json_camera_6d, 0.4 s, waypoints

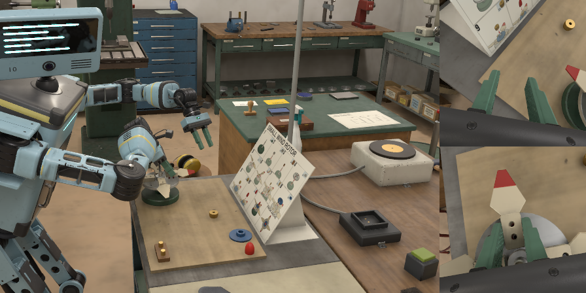R -179 90 1894, 52 72 46, 25 38 -89, 25. L -55 -6 2005, 39 91 -14, -76 23 -61, 35. Base. Camera 933, 3 -92 -38
{"right": {"position": [-0.179, 0.090, 1.894], "rotation": [0.815, -0.580, -0.019, 0.252, 0.383, -0.889], "gripper": 0.025}, "left": {"position": [-0.055, -0.006, 2.005], "rotation": [0.522, -0.347, -0.779, -0.757, 0.233, -0.611], "gripper": 0.035}, "base": [0.000, 0.000, 0.000]}

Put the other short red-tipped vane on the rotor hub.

{"right": {"position": [-0.180, 0.100, 1.898], "rotation": [0.815, -0.579, -0.019, 0.252, 0.384, -0.888], "gripper": 0.000}, "left": {"position": [-0.055, -0.005, 2.006], "rotation": [0.523, -0.346, -0.779, -0.757, 0.232, -0.611], "gripper": 0.035}, "base": [0.000, 0.000, 0.000]}
